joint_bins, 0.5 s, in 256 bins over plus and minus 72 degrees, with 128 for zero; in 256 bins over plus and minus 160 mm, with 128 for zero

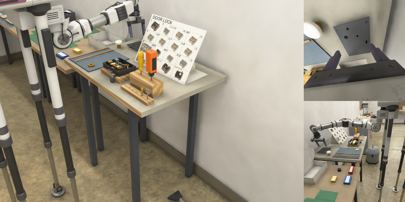R joints 3 99 -101 52 -85 101 -41, 852 194 967, -6 -28 -96, 100 -3 -6, 88. Torso joints 666. Base. Camera -352 -1497 1691, 53 68 -51, 79 -62 0

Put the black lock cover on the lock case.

121 123 125 115 125 126 122 204 128 128 128 128
